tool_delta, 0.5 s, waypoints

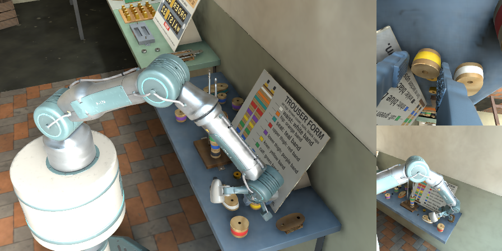R 156 1017 943, -7 84 54, -100 -3 -8, 48. Base. Camera 1041, -2 60 80, 100 4 0

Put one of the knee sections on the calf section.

R500500500499500501484 B500499500
